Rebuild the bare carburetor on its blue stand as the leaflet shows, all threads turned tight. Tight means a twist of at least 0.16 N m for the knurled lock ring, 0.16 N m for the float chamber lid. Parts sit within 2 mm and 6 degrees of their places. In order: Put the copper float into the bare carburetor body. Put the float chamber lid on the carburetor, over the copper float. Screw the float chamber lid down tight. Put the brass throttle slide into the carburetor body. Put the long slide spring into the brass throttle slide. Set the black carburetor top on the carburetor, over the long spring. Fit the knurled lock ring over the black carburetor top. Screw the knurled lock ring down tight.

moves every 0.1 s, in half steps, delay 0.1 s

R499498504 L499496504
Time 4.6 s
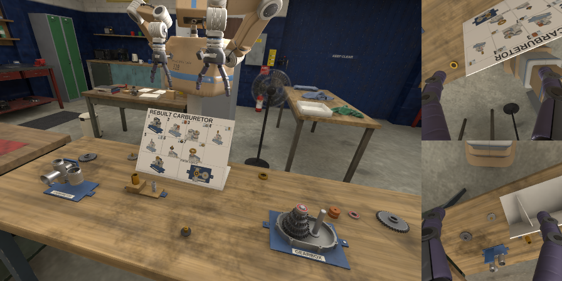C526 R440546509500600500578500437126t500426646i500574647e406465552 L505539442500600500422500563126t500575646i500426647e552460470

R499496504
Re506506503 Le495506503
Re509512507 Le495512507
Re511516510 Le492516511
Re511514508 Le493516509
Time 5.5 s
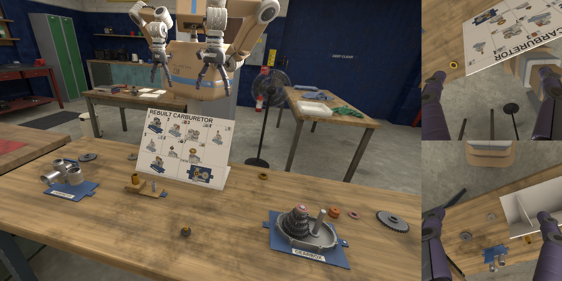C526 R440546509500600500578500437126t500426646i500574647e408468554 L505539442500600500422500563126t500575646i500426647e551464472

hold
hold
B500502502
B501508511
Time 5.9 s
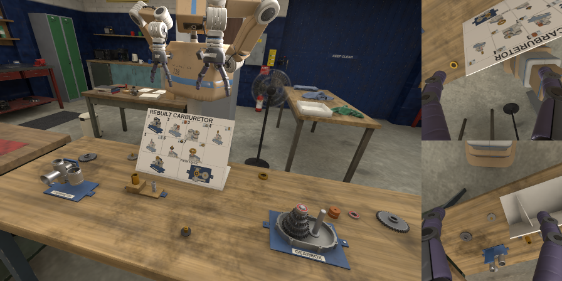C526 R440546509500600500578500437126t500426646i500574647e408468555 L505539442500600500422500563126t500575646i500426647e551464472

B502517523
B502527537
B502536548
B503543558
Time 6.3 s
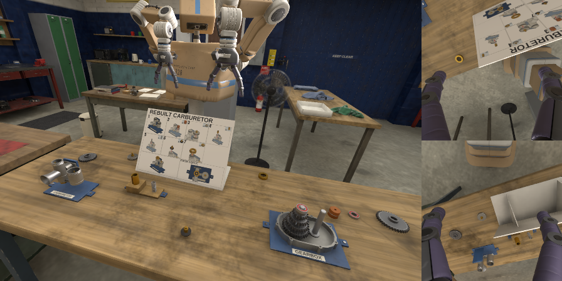C526 R450546500500600500583500444126t500426646i500574647e414468545 L521539439500600500417500556126t500575646i500426647e562464472

B503549566
B502553572
L501498504 B502555575
B502557578
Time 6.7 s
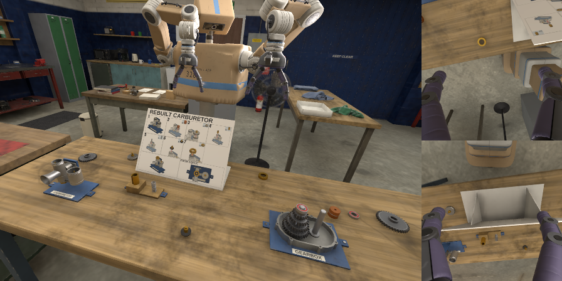C526 R482546481500600500592501461126t500426646i500574647e435468520 L563539436500600500408500539126t500575646i500426647e594464477

B502557577
B502552571
B503548565
B503542557
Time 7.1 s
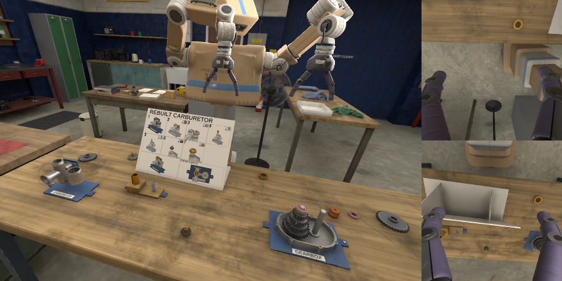C526 R520546469499600500599501483126t500426646i500574647e466468496 L609540443500600500401500517126t500575646i500426647e631464490

B502535547
B501527536
B501518524
B501508511
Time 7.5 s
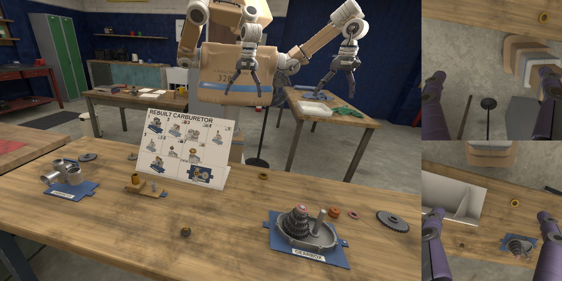C526 R542546466499600500600501496126t500426646i500574647e487468484 L634539452500600500400500504126t500575646i500426647e652464503

B503504508
B509508516
B516516529
B521524541
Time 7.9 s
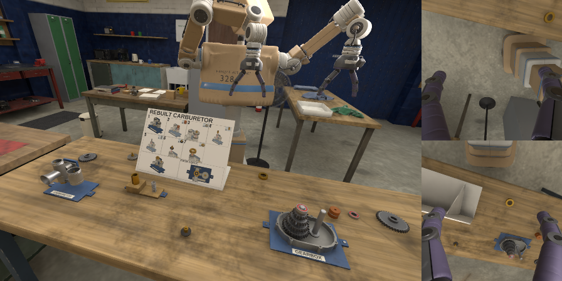C526 R547546464500600500600500500126t500426646i500574647e493468480 L639539454501600500400501500126t500575646i500426647e656464505

B526531553
B530536561
B534540569
B535542573
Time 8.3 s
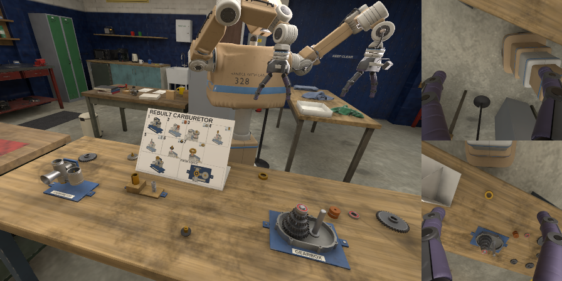C526 R575546454500600500599500517126t500426646i500574647e516468463 L668539459500600500401500483126t500575646i500426647e673464512

B536544576
B536544575
B535543574
B533540568
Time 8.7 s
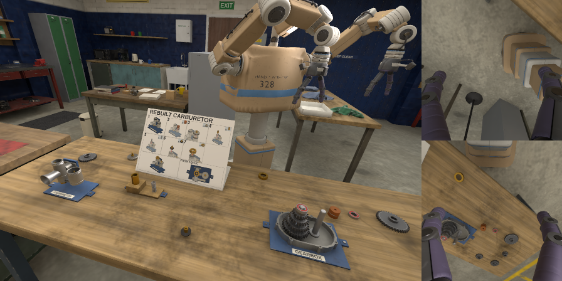C526 R611546449499600500592501539126t500426646i500574647e552468445 L701539474500600500408500461126t500575646i500426647e694464528

B530535560
B526530552
B520523541
B513516528
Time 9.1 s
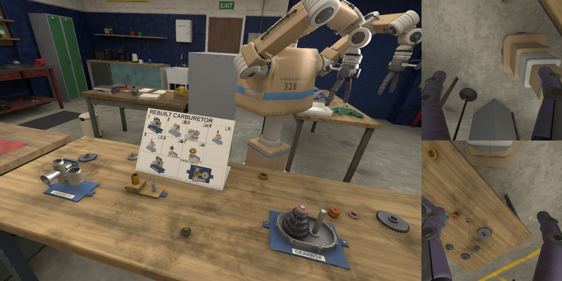C526 R640546450499600500584501554126t500426646i500574647e583468435 L724539491500600500416500446126t500575646i500426647e709464543

B507509516
hold
hold
hold
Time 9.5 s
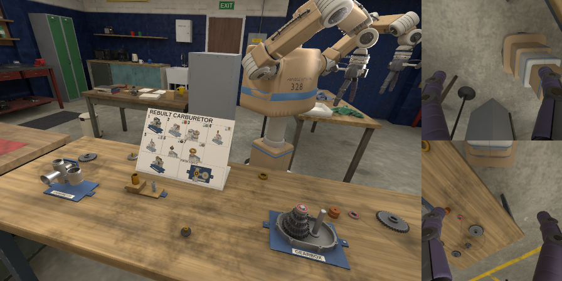C526 R646546452500600500582500557126t500426646i500574647e593468433 L728539496500600500418500443126t500575646i500426647e712464549

hold
hold
hold
hold
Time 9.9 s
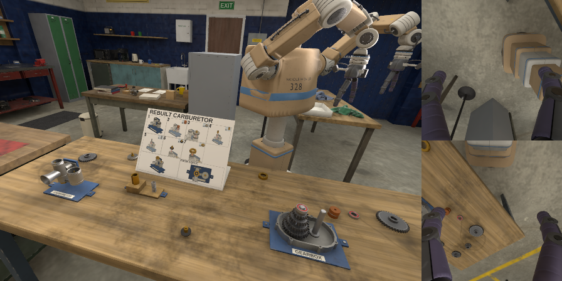C526 R646546451499600500582501557126t500426646i500574647e594468434 L728539496500600500418500443126t500575646i500426647e712464548

hold
hold
hold
R492512485500502500500t500512500i500488500e497502491
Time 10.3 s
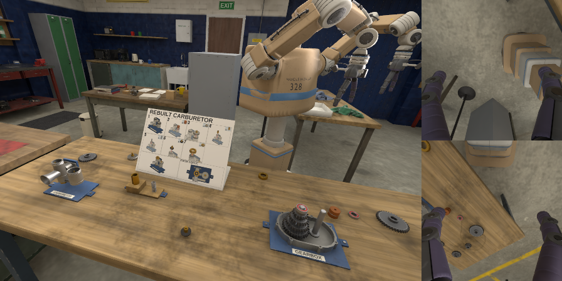C526 R646546451500600500582500557126t500426646i500574647e593468434 L728539496500600500418500443126t500575646i500426647e712464548

R485528467500506500500e490504476
R478538448500510500500t500511500i500489500e486514459
R472546433500512500500t500507499i500490499e484524447
R468552422500516498500t500506500i500489500e479530440
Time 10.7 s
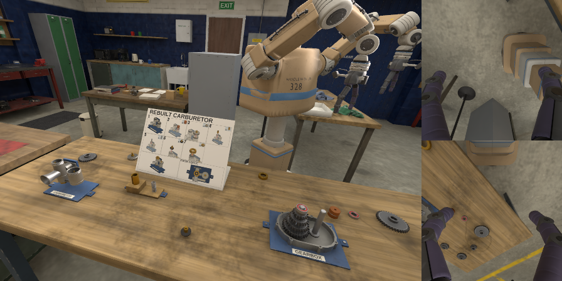C526 R643553443499600500585501553106t500438646i500561647e591469429 L728539496500600500418500443126t500575646i500426647e712464548

R467552416500518498500t500505500i500489500
R466552410500520500500t500506500i500488500
R466552408498520500500t500507500i500489500
R467550412498520500500t500508500i500489500
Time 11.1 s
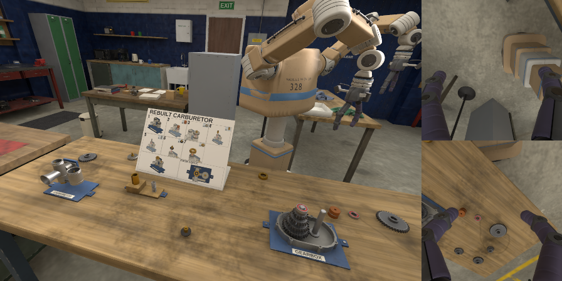C526 R637565424500600501591500541085t500446646i500547647e585476415 L728539496500600500418500443126t500575646i500426647e712464549

R466554410498522500500t500508500i500488500
R467554412498520500500t500508500i500489500
R465560413498522500500t500508500i500495500
R466564418500522500500t500508500i500496500
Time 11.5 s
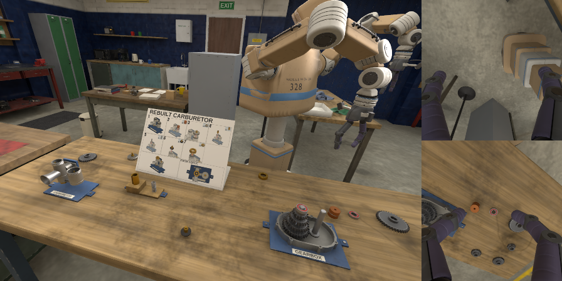C526 R630577404500600500597500526062t500456646i500535647e580484405 L728539496500600500418500443126t500575646i500426647e712464549

R470568422500520500500t500511500
R473576429498520500500t500507499i500486497
R475584437498520500500t500504500i500499500
R482588450498518498500t500502500
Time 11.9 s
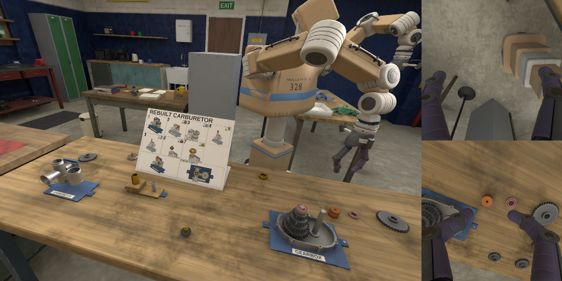C526 R624594388499600501599501511045t500466646i500527646e577496399 L728539496500600500418500443126t500575646i500426647e712464549

R484592463498516498500i500506501e502584486
R489584480498512498500
R493572493498508500500
R498552500498504500500
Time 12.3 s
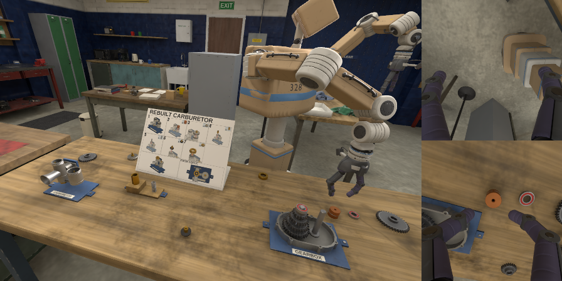C526 R622613381500600501600500500048t500468646i500532647e577512396 L728539495500600500418500443126t500575646i500426647e712464549

R500534502
R498516502
hold
hold
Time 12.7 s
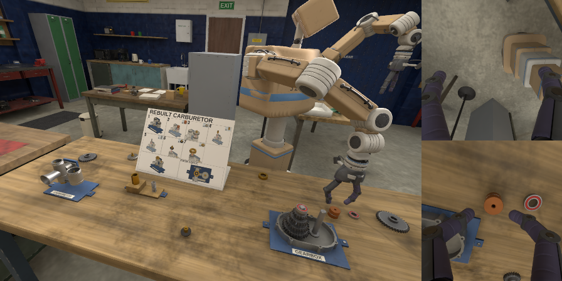C526 R622619381500600500600500499048t500468646i500532647e579518396 L728539496500600500418500443126t500575646i500426647e712464549

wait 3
R495496503
R495494503
hold
hold
